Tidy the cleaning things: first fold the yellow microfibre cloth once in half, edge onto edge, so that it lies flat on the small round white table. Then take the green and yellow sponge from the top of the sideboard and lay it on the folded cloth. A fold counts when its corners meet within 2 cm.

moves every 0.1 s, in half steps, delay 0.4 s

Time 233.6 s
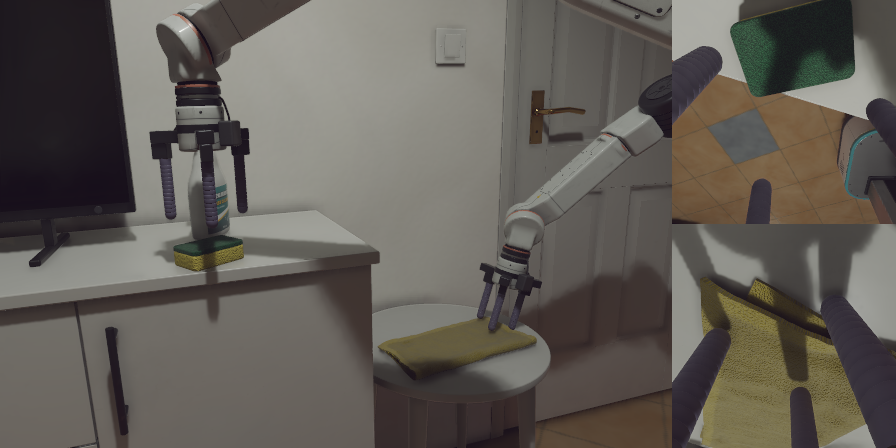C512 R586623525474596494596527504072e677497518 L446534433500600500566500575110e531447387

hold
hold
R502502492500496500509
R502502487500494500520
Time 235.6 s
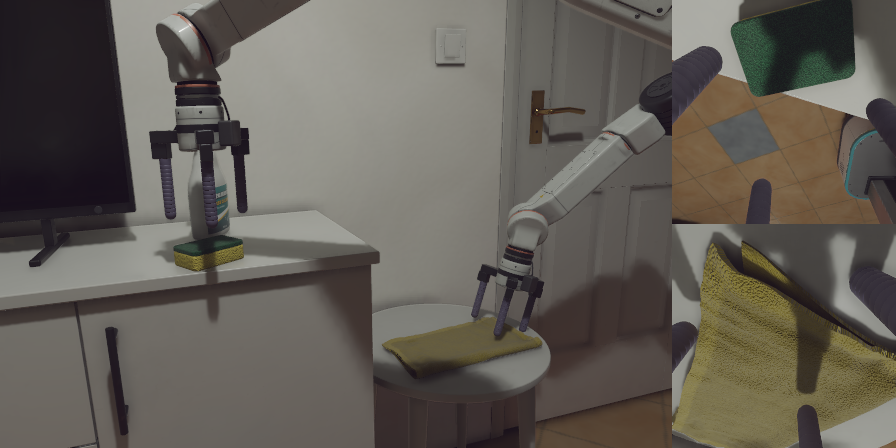C512 R587623520474596493595527515116e677496518 L446534433500600500566500575110e531447387

R506492499505500502500
R507482501
R511472503
R509462504497500499500
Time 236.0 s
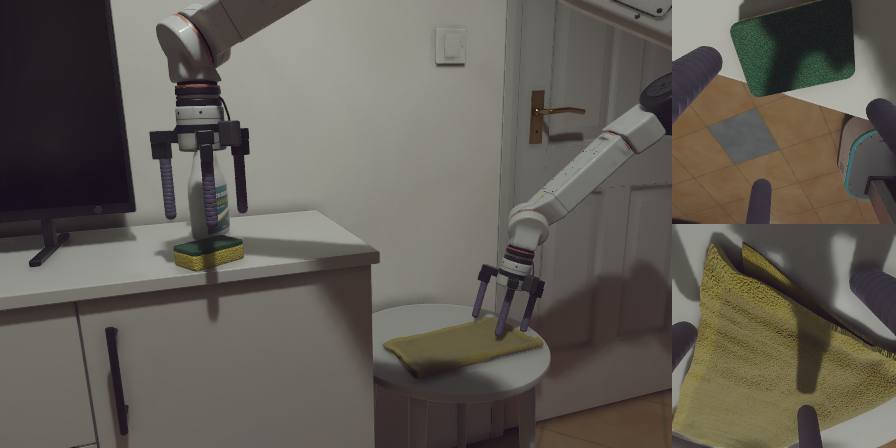C512 R587623520474596493595527516116e677495518 L446534433500600500566500575110e531447387

R505460502495500498500e513484502
R504468500e507484501
R504476500
R503488498
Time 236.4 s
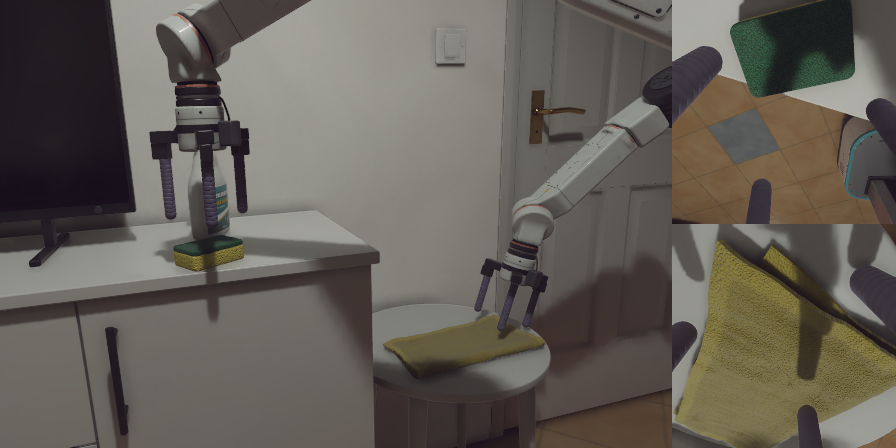C512 R589618521474596495595527516116e679492518 L446534433500600500566500575110e531447387

hold
hold
hold
R498498505498506501497
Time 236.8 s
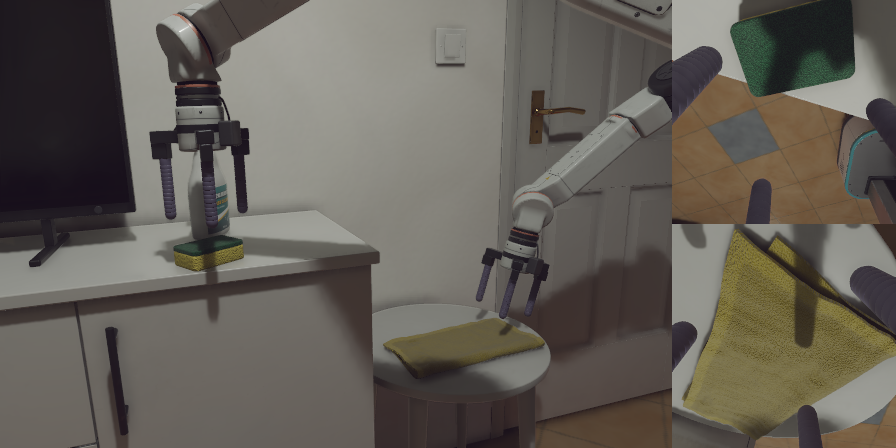C512 R590612521474596493595527516116e681487519 L446534433500600500566500575110e531447387

R495498512497516499489
R493500516498524497500
R493500516498528497481
R493498516498532497500
R493498516498534497489
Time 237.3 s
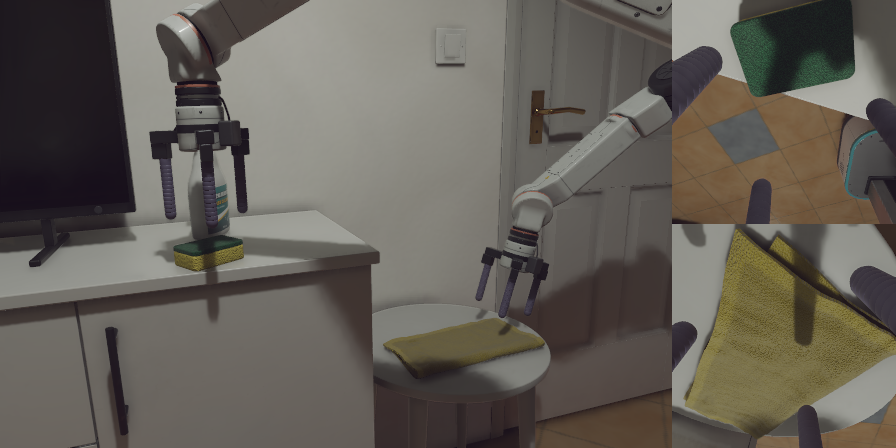C512 R589612521474596493595527515116e681487519 L446534433500600500566500575110e531447387

R494500515498534497500
R496500514498536497490
R495500512498536497500
R495500512498534497490
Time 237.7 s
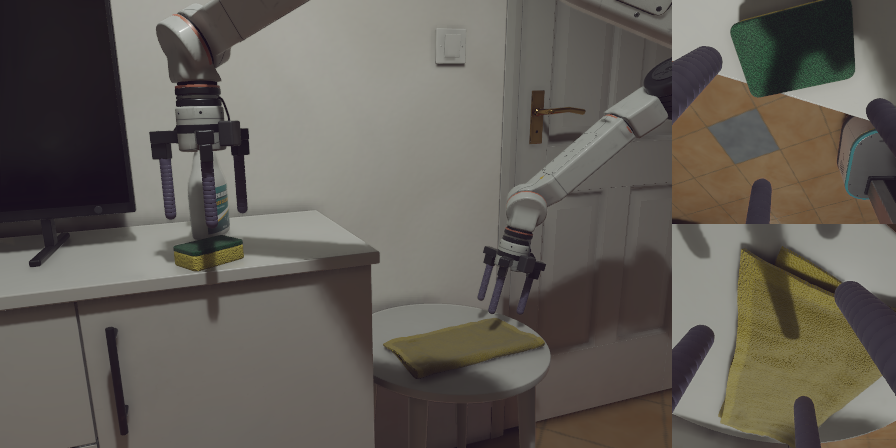C512 R587612525476597496597524492094e678487518 L446534433500600500566500575110e531447387

R496502514498534497500e475500491
R496502514498534497493
R495502512498534497500
R497502511498534497496
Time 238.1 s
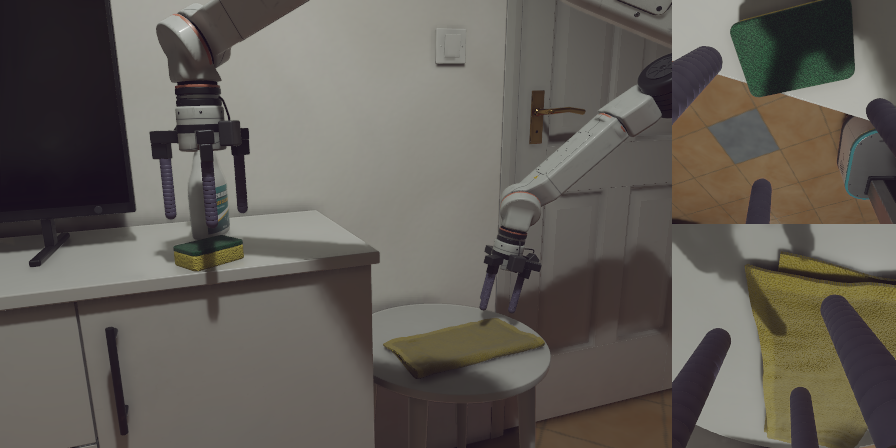C512 R586613528478598501592521466072e674486517 L446534433500600500566500575110e531447387

R498504513498536497500
R496506514498534497500
R495508512498534497500
R493510513498534497500
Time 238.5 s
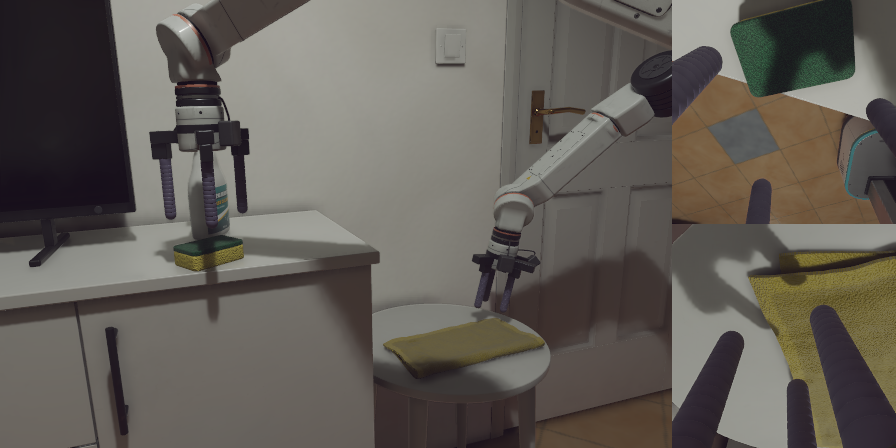C512 R584614531482598504580517443054e669486515 L446534433500600500566500575110e531447387

R494516515498530497500
R494524515498524497500
R496530509
R498530505500504500500
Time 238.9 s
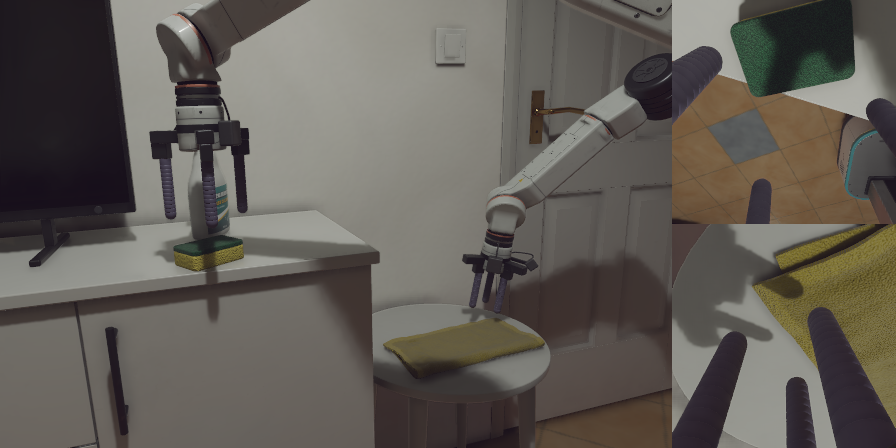C512 R583615534486599507562514423050e665487513 L446534433500600500566500575110e531447387

R501524502
R502518499
hold
hold
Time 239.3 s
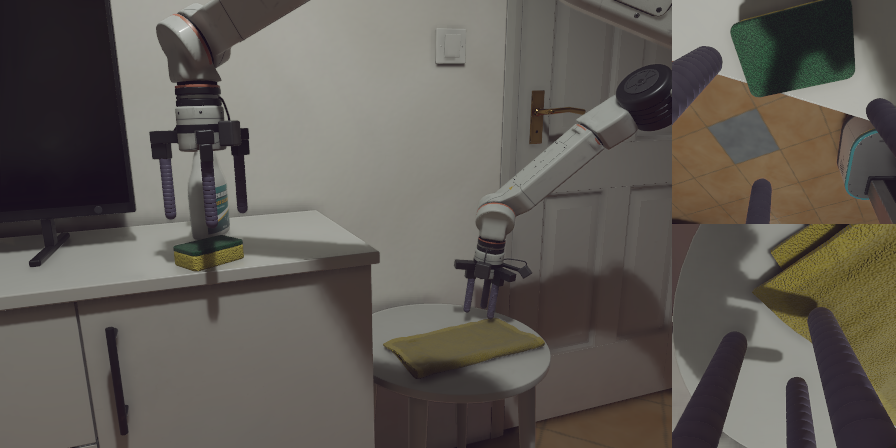C512 R581621537490599507548511413050e660493512 L446534433500600500566500575110e531447387

hold
hold
R500504496501500502489
R497504490499500503477
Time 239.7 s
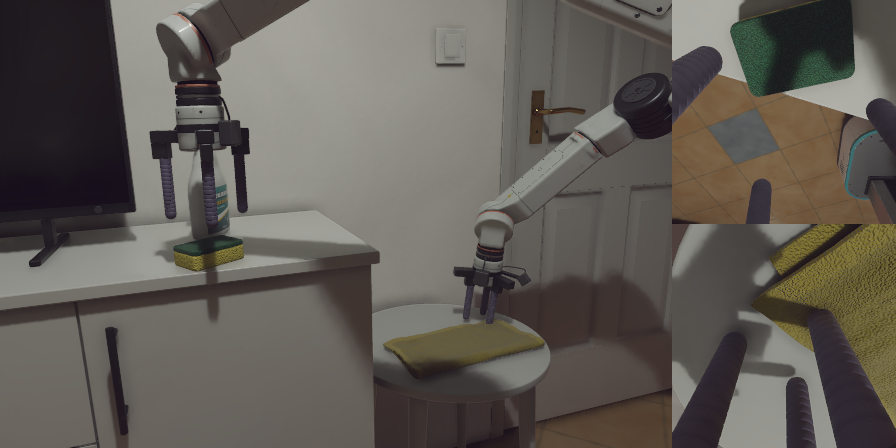C512 R581624537490599507547511413050e659497511 L446534433500600500566500575110e531447387

R496504489
R496504489499500503469
R496502489500500504500
R496502489498498505486
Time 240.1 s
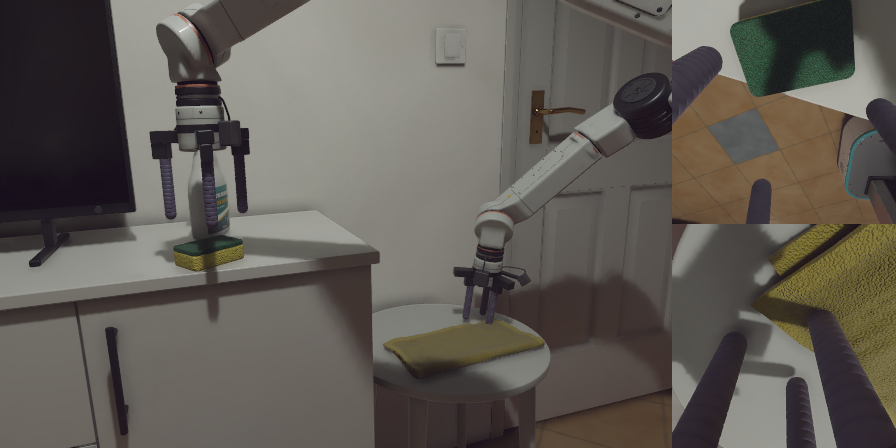C512 R581625537490599508547512413050e659497511 L446534433500600500566500575110e531447387

R496502489496498505500
R496502489496500505500
hold
hold
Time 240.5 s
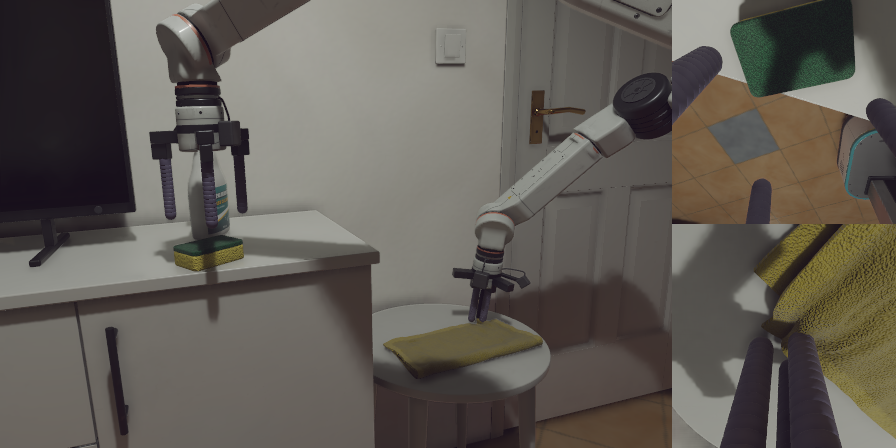C512 R579625535488599507547512413011e659497511 L446534433500600500566500575110e531447387

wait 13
R503488494e494488497
R504474491e500478500
R506462485
R509458479
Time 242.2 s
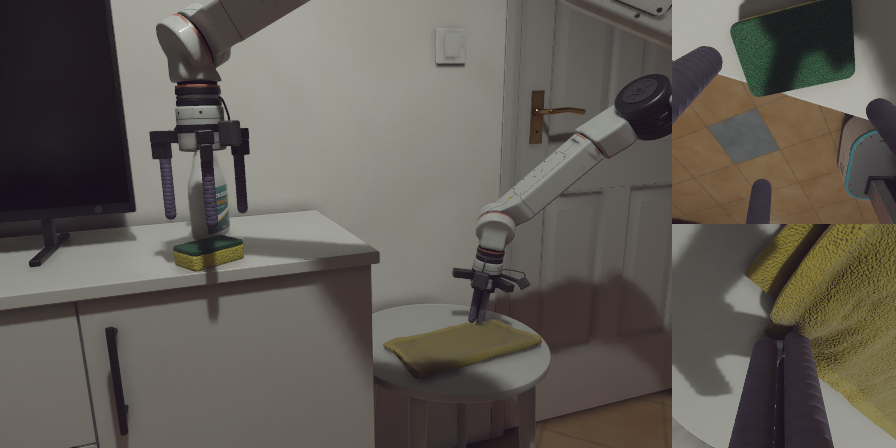C512 R578625533486599505547511413009e660497511 L446534433500600500566500575110e531447387

R510462476
R509472475500500500500
R506484483
hold
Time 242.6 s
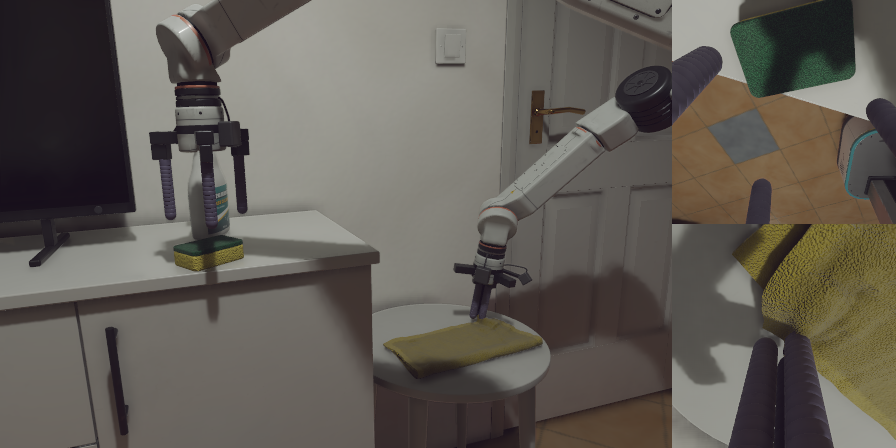C512 R579622532486599505547511413009e661492512 L446534433500600500566500575110e531447387

hold
R503498501
hold
hold
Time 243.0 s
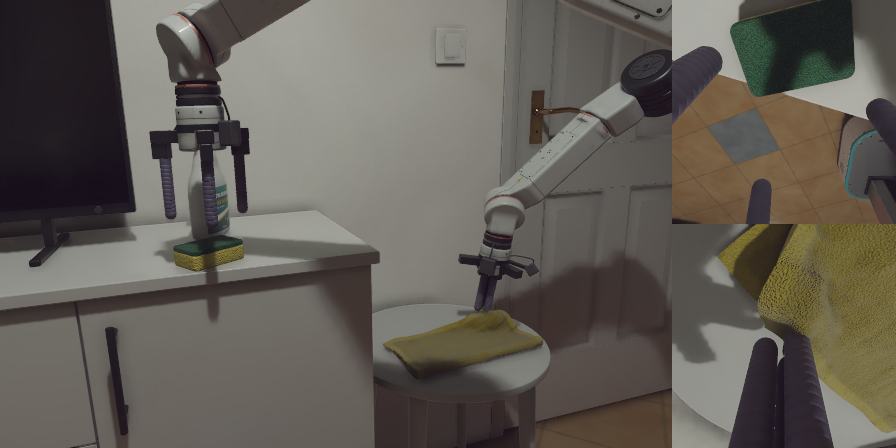C512 R580614527485599505547512413008e662485512 L446534433500600500566500575110e531447387

hold
hold
hold
hold
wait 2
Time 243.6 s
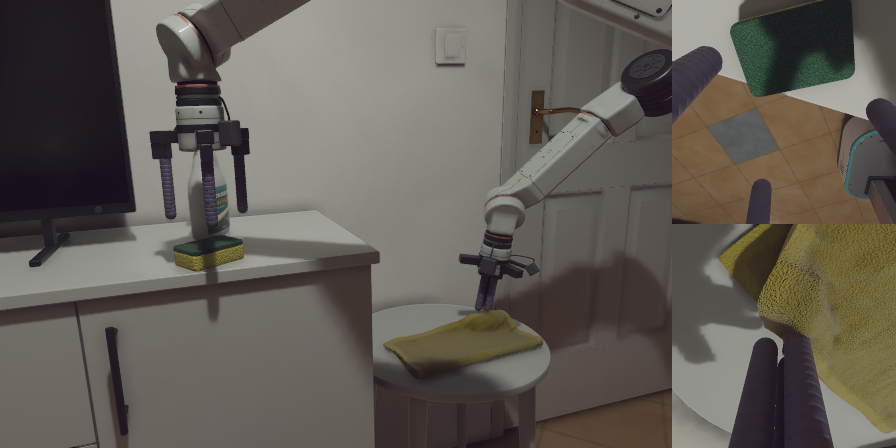C512 R580614527486599505547511413008e662485512 L446534433500600500566500575110e531447387

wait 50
R501488490
R503478480
R502468471
R504464461
R504462454
R504466450
R503470448
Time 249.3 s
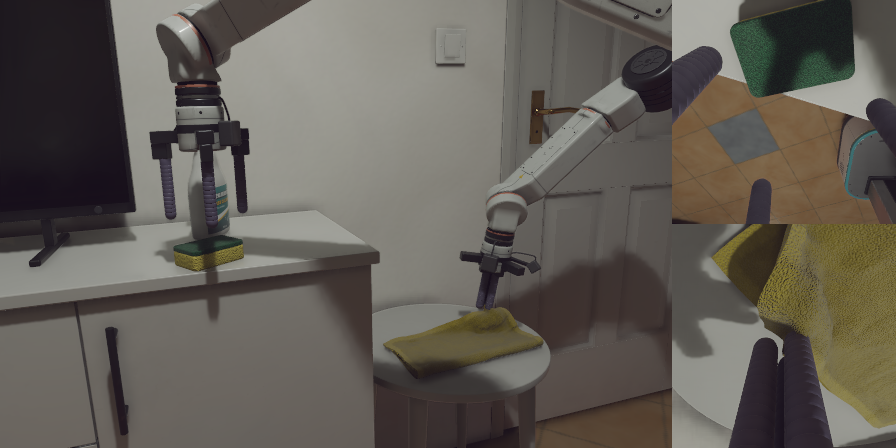C512 R580611524485599505547512413008e663483512 L446534433500600500566500575110e531447387

R502480467
hold
R502500499
R502498499
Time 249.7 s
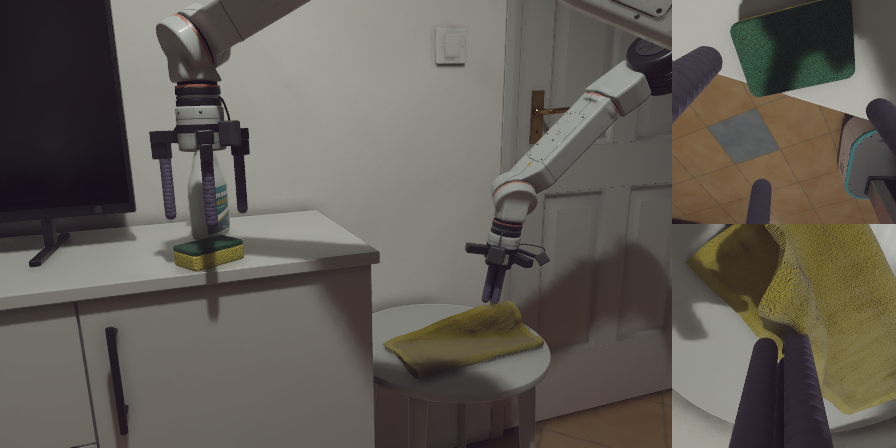C512 R581605515485599505547512413008e663474510 L446534433500600500566500575110e531447387

R502496499
hold
hold
hold
